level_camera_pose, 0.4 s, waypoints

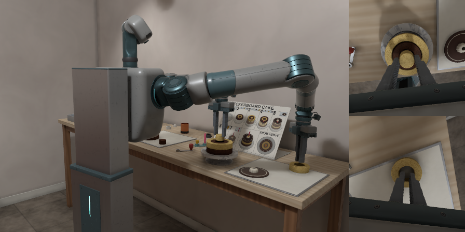R 585 416 1290, -1 100 0, 26 0 -97, 12. L 233 328 1432, -1 100 0, 69 1 -72, 40. Base. Camera 475, 0 17 99, 100 -1 0
R646604572499600500526500403012 L558582608499600500569501428040 B500500500

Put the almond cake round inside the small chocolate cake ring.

R646604573 L558583608500600500570500428040
